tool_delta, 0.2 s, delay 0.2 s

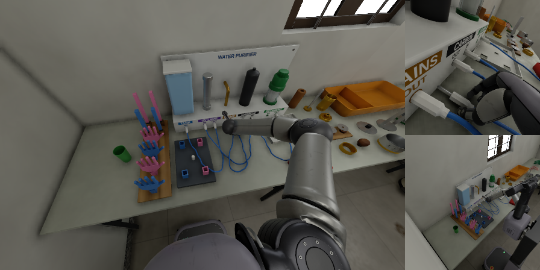R 205 611 494, -6 90 44, 99 0 14, 11, tips 13 23 105, 13 57 105, 5 36 62, -8 34 55. Base. Head -11 53. Camera 623, 0 80 60, 100 0 0

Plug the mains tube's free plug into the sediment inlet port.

R500500505499500500498t500503500i500495500m500500500r500500500 B500500500
